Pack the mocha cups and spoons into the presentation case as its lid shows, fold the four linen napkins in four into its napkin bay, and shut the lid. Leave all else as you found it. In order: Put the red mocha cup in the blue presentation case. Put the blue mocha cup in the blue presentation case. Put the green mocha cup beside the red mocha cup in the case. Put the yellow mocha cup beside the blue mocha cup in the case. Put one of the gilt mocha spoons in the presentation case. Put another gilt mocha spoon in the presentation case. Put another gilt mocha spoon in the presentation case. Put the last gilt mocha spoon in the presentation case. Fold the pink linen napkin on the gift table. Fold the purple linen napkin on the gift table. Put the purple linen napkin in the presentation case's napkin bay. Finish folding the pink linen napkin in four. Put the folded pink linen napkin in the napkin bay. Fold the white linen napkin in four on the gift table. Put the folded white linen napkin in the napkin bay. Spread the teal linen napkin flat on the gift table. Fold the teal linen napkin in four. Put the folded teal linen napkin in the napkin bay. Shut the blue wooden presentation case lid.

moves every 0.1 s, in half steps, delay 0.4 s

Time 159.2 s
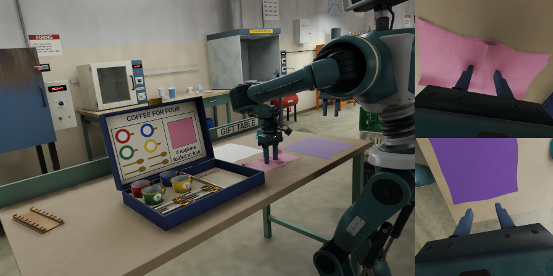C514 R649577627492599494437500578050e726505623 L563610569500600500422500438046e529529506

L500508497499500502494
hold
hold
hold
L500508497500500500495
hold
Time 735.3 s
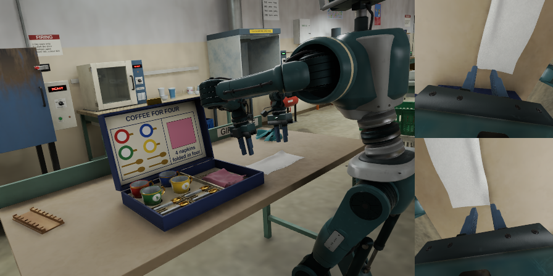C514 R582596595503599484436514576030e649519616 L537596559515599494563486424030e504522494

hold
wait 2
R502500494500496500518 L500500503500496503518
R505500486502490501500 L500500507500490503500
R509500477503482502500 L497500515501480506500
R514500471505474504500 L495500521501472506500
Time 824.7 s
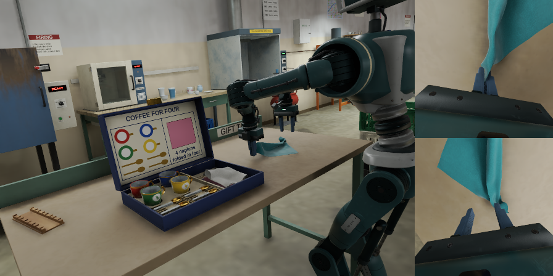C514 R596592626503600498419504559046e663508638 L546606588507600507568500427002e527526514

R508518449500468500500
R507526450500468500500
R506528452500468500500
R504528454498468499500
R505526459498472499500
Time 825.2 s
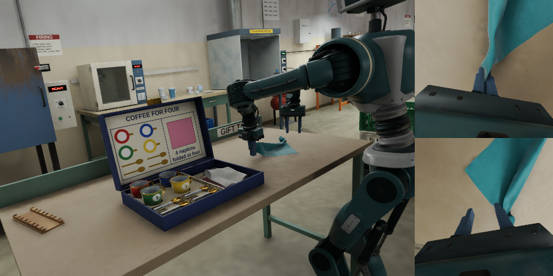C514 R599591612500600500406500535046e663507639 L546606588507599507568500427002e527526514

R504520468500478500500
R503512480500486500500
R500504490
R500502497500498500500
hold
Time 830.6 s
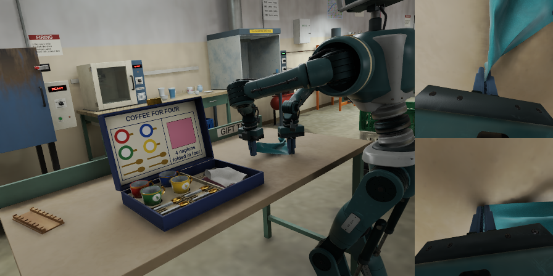C514 R590610592500600500400500492004e644519630 L546606588507599507568500427002e527526514

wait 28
R503502500
R503496500
R503486500500500500495
R503478500
R502474501
R502476501
R500482500
R500488500
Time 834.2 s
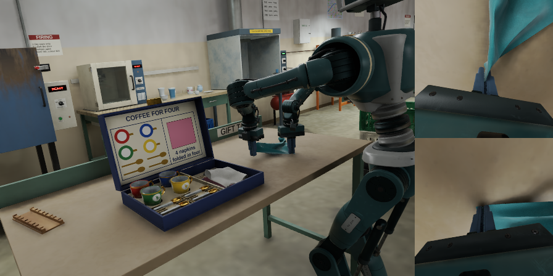C514 R591609591500600500400500492002e644518631 L546607588507599507568500427002e527526514

R500494500
hold
hold
hold
R500492500500498500500 L500492497500498500500
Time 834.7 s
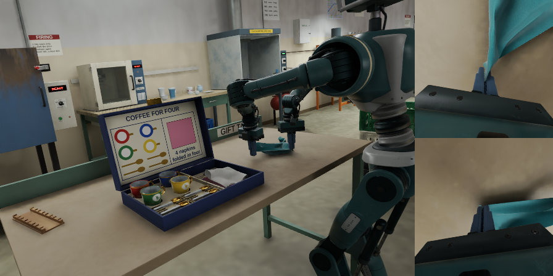C514 R591603592500600500400500492002e645515631 L546606588507599507568500427002e527526514

R502482501500496500500 L501482496500496500500
R502466504500494500500 L502464494500494500500
R502454504500492500500 L503452492500492500500
R502444504500490500500 L503442490500490500500
R504444505500488497500 L504442488500490500500
R504444505500488497500 L505440486500488500500
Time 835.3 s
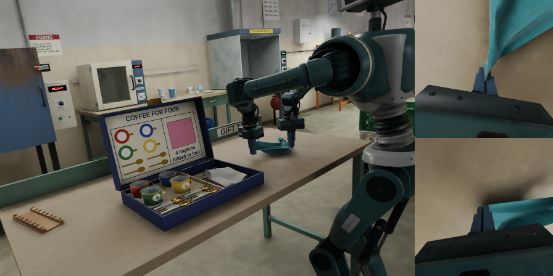C514 R591601592500600500400500490002e646513632 L546604587507599507570500428002e527525514

R502444504500488500500 L506442485500488500500
R504444501500486500500e513460502 L509444482500486500500
R506446499500484500500e510466500 L511446478498484499500
R506446499501482498500e512470501 L512446474498482499500
R506446499501484498500e510474500 L512448474500484500500
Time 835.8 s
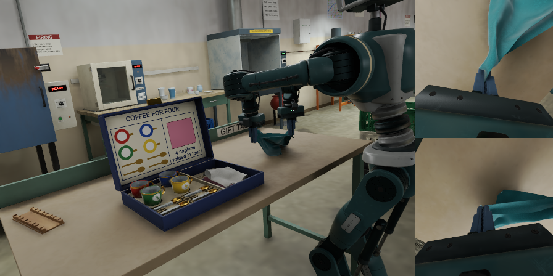C514 R591586593500600500402500481002e649506633 L547589584506599508576500435002e524518509

R506446499500484500500e513472500 L513448475500484500500
R506448499498482499500e513472500 L515448473498484499500
R506448499498482499500 L515446473500482500500
R505448496500484500500 L513446472500484500500
R506450495500484500500 L514450471500484500500
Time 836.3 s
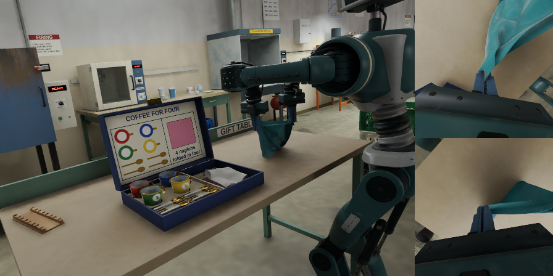C514 R593572593500600501406500467002e652497634 L550574578505599509585500447002e522511503

R505450494501484498500 L517450470498484499500
R506450492501484498500 L517452470498484499500e499470477
R506450489500484500500 L518452469500484500500
R507452490500484500500 L519452467500484500500
R506452492501484498500 L518450469498484499500
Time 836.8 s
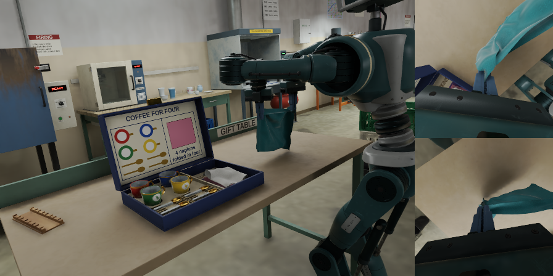C514 R594558592500600500412500453002e656490634 L554560570504599510592500460002e521505497

R504454491501484498500 L517454470498484499500
R504458491500484500500 L516458472500486500500
R505468494500488500500 L512468477499490502500
R504478495498494499500 L508478486500492500500
Re501488496 L502490494
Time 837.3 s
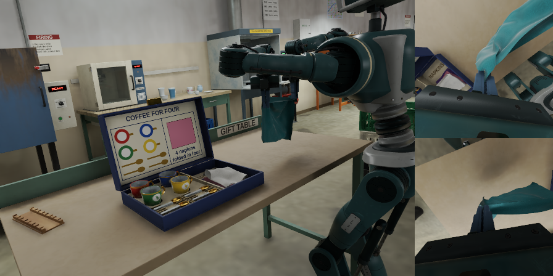C514 R595545590500600500420500440002e657485632 L559547562503599510597500475002e521498491

R500498500501498498500
hold
hold
hold
hold
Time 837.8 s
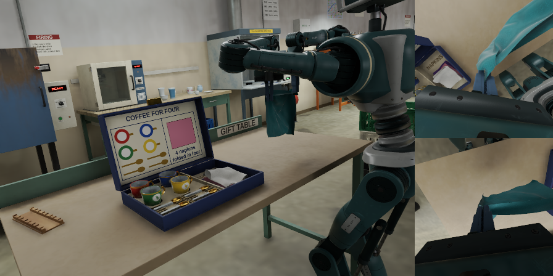C514 R596538589500600500424500435002e658482631 L561541558502599510598500482002e522495488

hold
hold
hold
hold
hold
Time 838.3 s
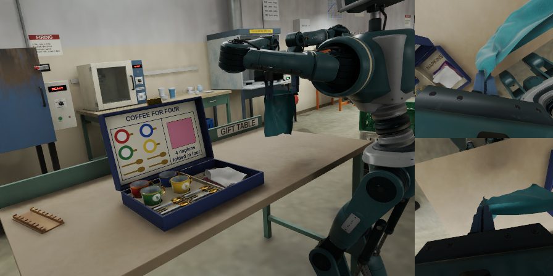C514 R596538589500600500425500434002e658481631 L561541558502599510598500482002e522494488

hold
hold
hold
hold
hold
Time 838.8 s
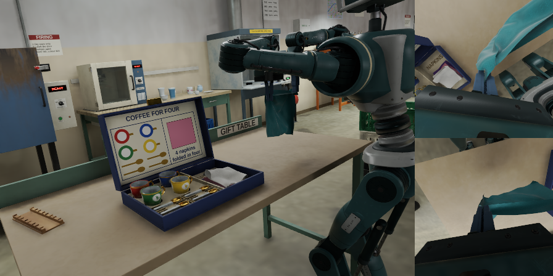C514 R596538589500600500425500434002e658481631 L561541558502599510598500482002e522494488

hold
hold
hold
hold
hold
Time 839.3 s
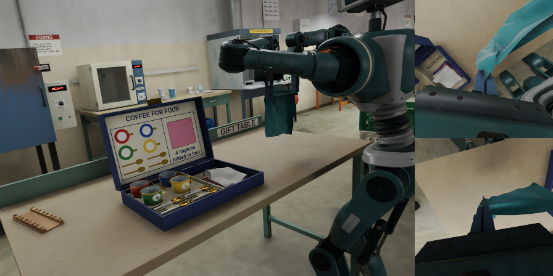C514 R596538589500600500425500434002e658481631 L561541558502599510598500482002e522494488

R504502498498502499500 L504502495498500499500
R509504492497506498500 L506504489497500498500
R513510482496512495500 L511508481495500496500
R517512473496516492500 L515512473494500495500
R521514468494518491500 L518514469492500494500
R522514467493518492500 L521514465492500491500
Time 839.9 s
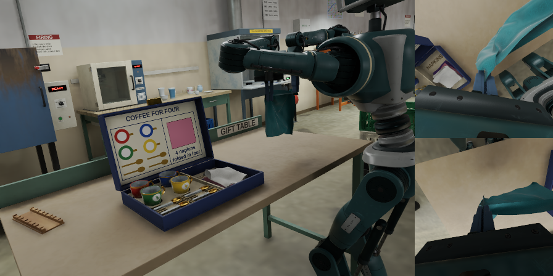C514 R596538588500600500424500434002e658481631 L562541558502599510598500482002e522494488

R523516465492520491500 L521516465492500491500
R523516465493520490500 L521516465492500491500
R521516465493518490500 L519514467490500493500
R518514469494516491500 L518512469492502494500
R515510476495514494500 L515510476494502495500
